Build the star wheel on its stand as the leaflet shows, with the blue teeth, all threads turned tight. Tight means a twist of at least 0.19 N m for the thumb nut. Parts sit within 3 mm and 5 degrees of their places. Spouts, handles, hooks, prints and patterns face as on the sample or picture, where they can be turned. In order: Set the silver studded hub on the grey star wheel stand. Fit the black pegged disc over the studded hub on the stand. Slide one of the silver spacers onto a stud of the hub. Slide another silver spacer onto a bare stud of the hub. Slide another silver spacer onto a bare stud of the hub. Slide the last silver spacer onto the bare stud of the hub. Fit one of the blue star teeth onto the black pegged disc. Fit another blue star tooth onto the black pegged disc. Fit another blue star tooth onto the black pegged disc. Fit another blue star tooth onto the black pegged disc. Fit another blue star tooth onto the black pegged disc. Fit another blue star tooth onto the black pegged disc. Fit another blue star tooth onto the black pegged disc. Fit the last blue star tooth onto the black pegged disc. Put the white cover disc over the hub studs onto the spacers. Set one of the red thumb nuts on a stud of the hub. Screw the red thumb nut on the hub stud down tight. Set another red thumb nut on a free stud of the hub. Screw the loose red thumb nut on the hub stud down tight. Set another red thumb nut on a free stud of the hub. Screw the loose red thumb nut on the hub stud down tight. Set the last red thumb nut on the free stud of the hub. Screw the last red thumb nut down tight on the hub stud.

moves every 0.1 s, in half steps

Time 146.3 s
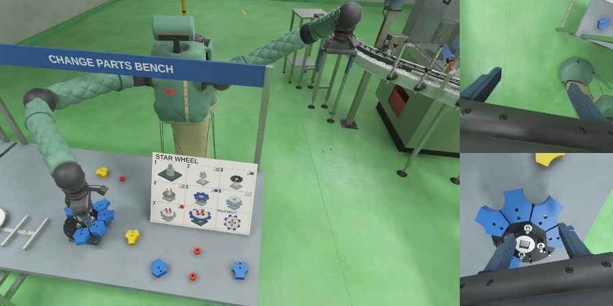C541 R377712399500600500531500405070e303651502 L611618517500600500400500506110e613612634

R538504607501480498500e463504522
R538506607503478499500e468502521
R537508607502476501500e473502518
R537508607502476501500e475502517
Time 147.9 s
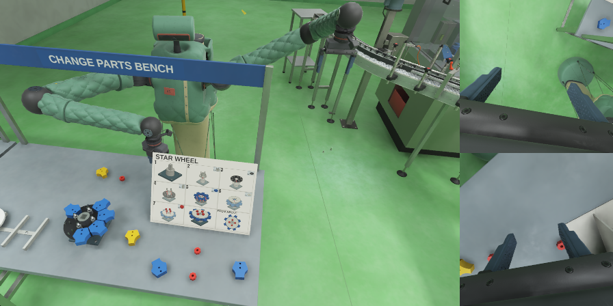C541 R423720478500600500589500455070e301650504 L612618517500600500400500506110e613612633

R602506536501472498500
R606508524500472500500
R609508513500470500500e614506449
R608508504500472500500
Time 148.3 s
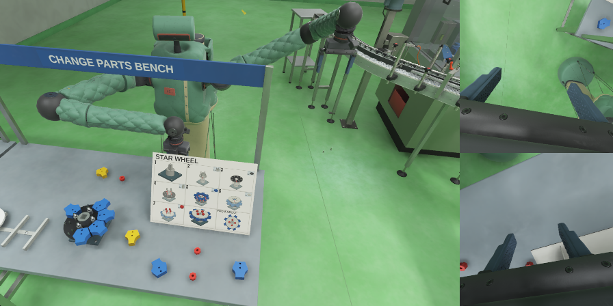C541 R446722483499600500597501475070e321651493 L612618517500600500400500506110e613612633

R609506496501472498500
R606506491501472498500
R605506488499474497500
R606506486498474499500e613514476
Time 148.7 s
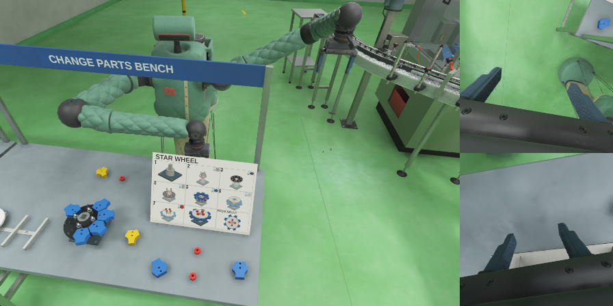C541 R469724481500600501600500495070e344653486 L612618517500600500400500506110e613612633

R607506487498474499500e616512481
R607506487498476499500e618514486
R606506486499478497500
R606504486499480497500
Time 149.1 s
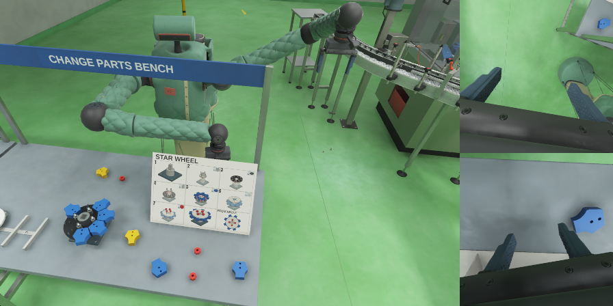C541 R496727477500600500599500515070e367655483 L612618517500600500400500506110e613612634

R608506485501480498500
R604512486500480500500
R592522488498484499500
R571528490498488499500
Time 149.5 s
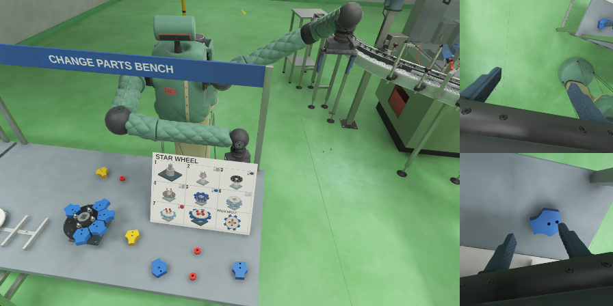C541 R517731474499600501596501528070e390660484 L612618517500600500400500506110e613612634

R537526495
R511520499499498497500
R497510501
hold
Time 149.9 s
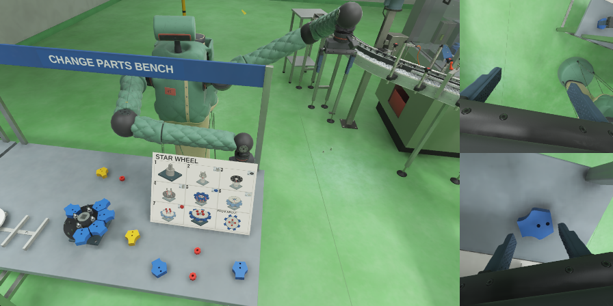C541 R520735473500600500596500530070e394663484 L611618517500600500400500506110e613611634

hold
hold
R499506502
R499516502
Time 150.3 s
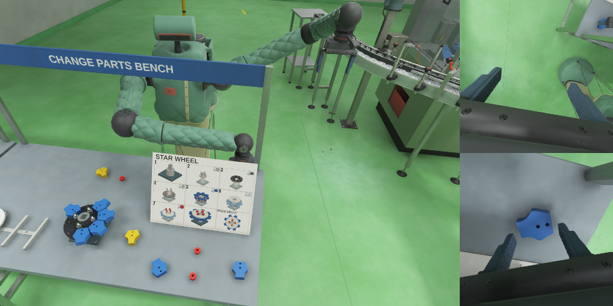C541 R520736473500600500596500530070e395663484 L612618517500600500400500506110e613612634

R497528501
R497532501
R497520503
R499504504
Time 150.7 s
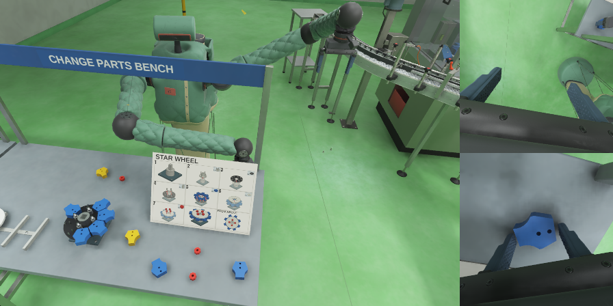C541 R520742473500600500596500530070e395667484 L612618517500600500400500506110e613612634

hold
hold
hold
R497496501500500500460
R497496501500500500460
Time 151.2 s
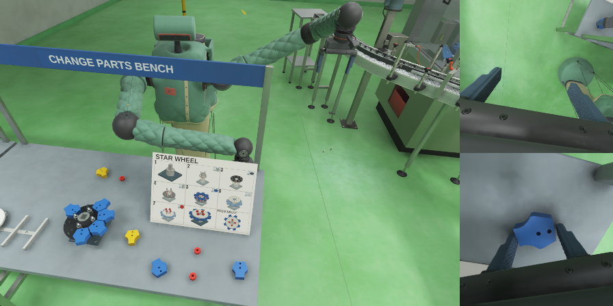C541 R520741473500600500596500530058e395667484 L612618517500600500400500506110e613612634

R497496501500500500460
R499498502498500499490
R499494502498500499490
R499484502500500500490
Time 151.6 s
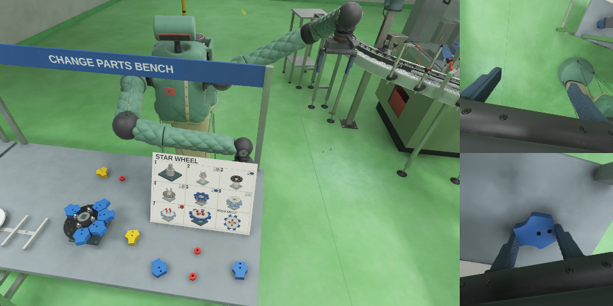C541 R520741473500600500596500530057e395666484 L612618517500600500400500506110e613612634

R492470504
R461460510500506500500
R427456518500514500500
R400462522500520500500
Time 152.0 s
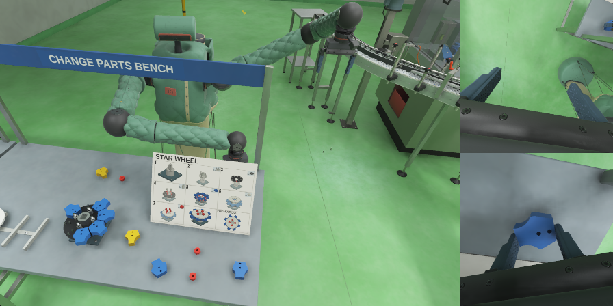C541 R513734475500600500597500525057e387662483 L612618517500600500400500506110e613612634

R390472527500522500500e407478495
R386480528502524501500e404484498
R390482527502524501500e405484502
R390484527502526501500
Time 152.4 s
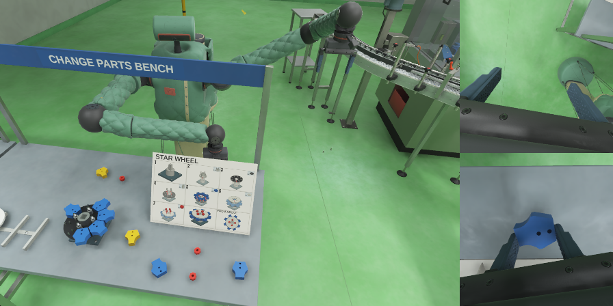C541 R488730481500600500600500506057e364657483 L611618517500600500400500506110e613612634

R388482526502528501500
R384482527500530500500
R384482525500532500500
R382482518502532501500
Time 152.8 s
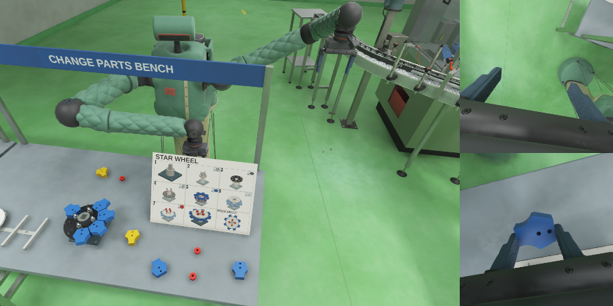C541 R464726486501600499599499484057e341654486 L611618517500600500400500506110e613612634

R382482512502532501500e395488531
R383482504501534503500
R386480496499534502500
R389482487500532500500
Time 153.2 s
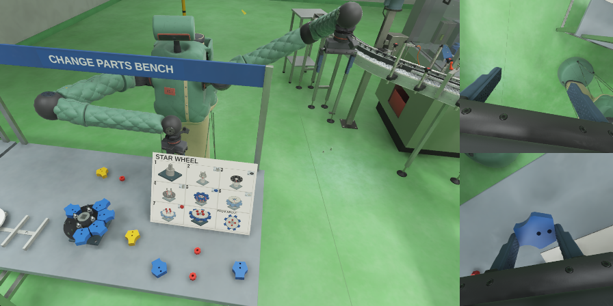C541 R440723486500600500592500461057e318651494 L612618517500600500400500506110e613612634

R387480478500534500500e404494549
R389480468502534501500e414492550
R393480461500534500500
R397482454500534500500
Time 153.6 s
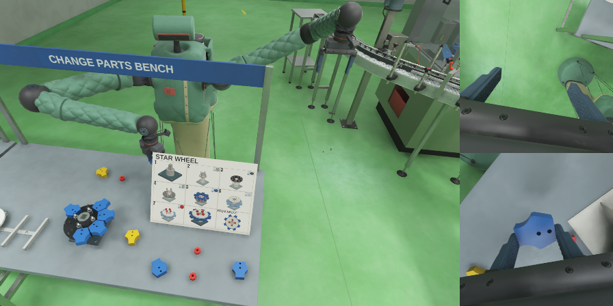C541 R417719478501600500580499439057e297650506 L611618517500600500400500506110e613612633

R404480445499532502500
R407480436499532502500e452498537
R413482431500532500500e462496532
R417482426500530500500
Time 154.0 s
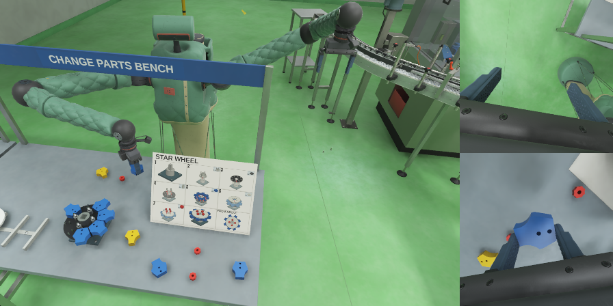C541 R398716464501600500563500422057e284649516 L612618517500600500400500506110e613612633

R420482423499530502500
R422482418499530502500
R424482418498528499500
R424482416498526499500e494498506
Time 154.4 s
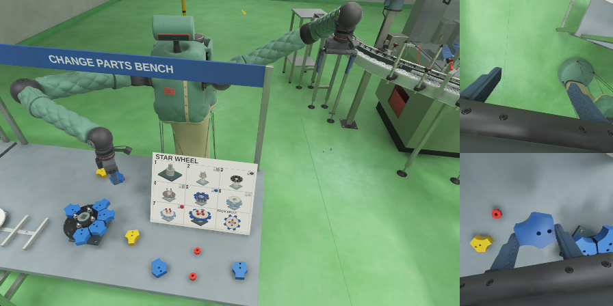C541 R382713447501600500545500411057e279650520 L612618517500600500400500506110e613612633

R422482418497526501500e503496499
R424484418499524502500e506502494
R426488419500522500500e509504490
R433500428498518499500
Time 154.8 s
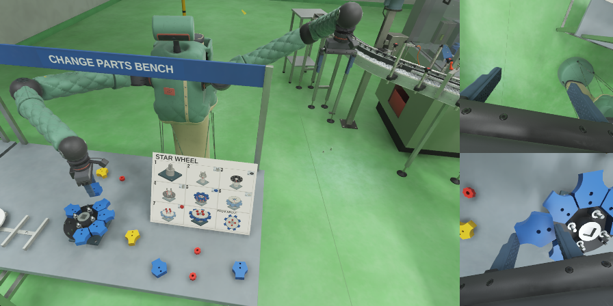C541 R368711431500600501531501405057e279649521 L612618517500600500400500506110e613612633

R444514440497514501500
R465534465499508502500
R489544490
R499532502498500499500
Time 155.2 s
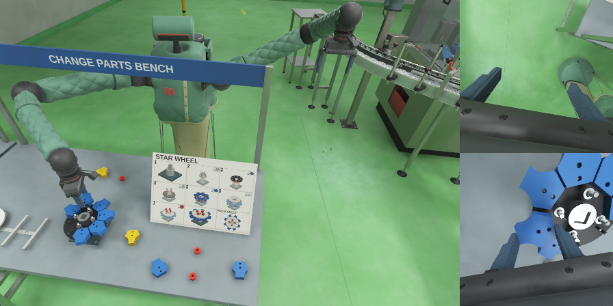C541 R360718422500600500524501403057e279653520 L611618517500600500400500506110e613613634

hold
hold
hold
hold
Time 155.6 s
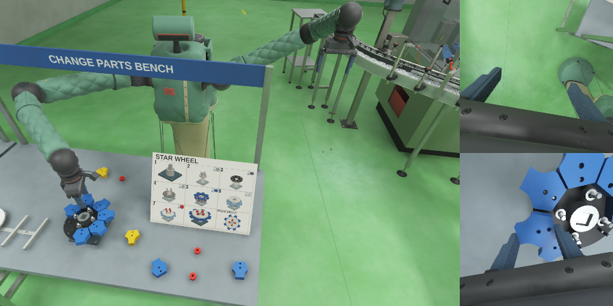C541 R360718422500600500524500403057e279654520 L612618517500600500400500506110e613613634

R497500501502500494500
R499504502502500488500
R499508504501500490500
R497508503
